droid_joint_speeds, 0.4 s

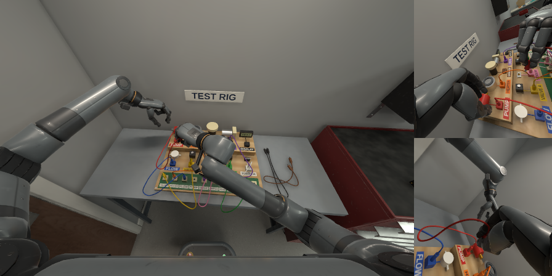R joints 19 23 -51 121 4 -45 23, 502 109 205, 42 38 -83, 53 64 56, 1, tips 15 37 123, 24 51 125, 6 57 125, -14 43 56. L joints 49 62 -40 88 105 -65 -29, 620 210 199, -13 -17 -98, -53 84 -8, 27, tips 17 -25 124, 26 -69 125, 6 -68 124, -13 -41 67. Torso joints 749. Base. Head 0 49. Camera 128 0 642, 66 0 -75, 0 -100 0

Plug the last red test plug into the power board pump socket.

[0.07, -0.02, -0.02, 0.20, 0.38, -0.78, 0.10, 1.00, 0.000, 0.000, 0.000, 0.000, 0.000, 0.000, 0.000, 0.000, 0.000, 0.000, 0.000, 0.000, -0.17, 0.32, 0.09, 0.28, 0.11, -0.12, 0.00, 0.73, 0.000, 0.000, 0.000, 0.000, 0.000, 0.000, 0.000, 0.000, 0.000, 0.000, 0.000, 0.000, 0.000, 0.000, 0.000, 0.000, 0.00, 0.00]
